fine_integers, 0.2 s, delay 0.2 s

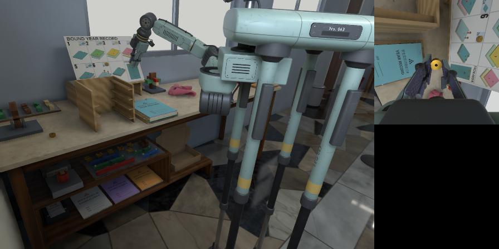R 656 -468 279, 42 -26 -87, 60 -64 48, 23. Base. Camera 300 802 521, 3 -91 -42, -100 -6 6
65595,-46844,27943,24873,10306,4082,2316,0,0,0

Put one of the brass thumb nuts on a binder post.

60957,-54103,24904,26586,10981,2504,1199,1,1,0
